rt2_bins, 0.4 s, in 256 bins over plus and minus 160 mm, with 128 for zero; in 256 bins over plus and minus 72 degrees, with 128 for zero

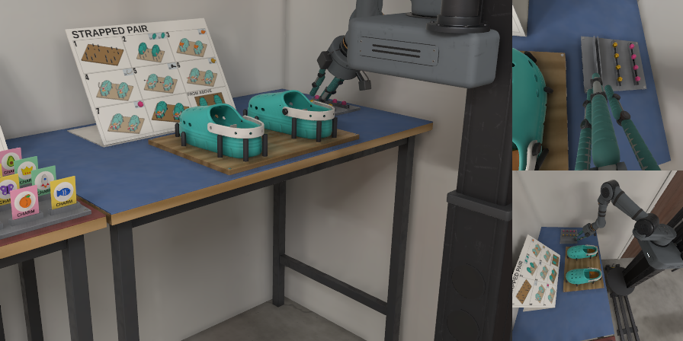R 616 -275 65, 66 -16 -74, 48 -66 57, 30. Base. Camera -588 1031 449, 71 -63 -32, -66 -75 0

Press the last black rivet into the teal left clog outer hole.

0 128 131 126 97 149 172 196 128 128 128
